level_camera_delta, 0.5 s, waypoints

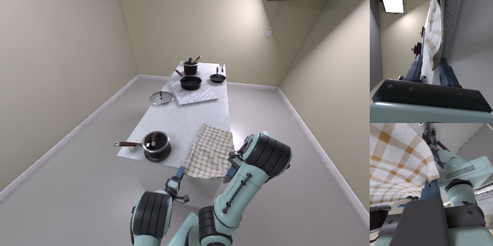R 237 666 277, -44 80 -41, 53 -14 -84, 3. L -17 710 328, 41 10 90, -5 99 -9, 40. Camera 1623, 0 69 72, 100 0 0

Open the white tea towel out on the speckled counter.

R500500500500500500503 L500500500500500500487
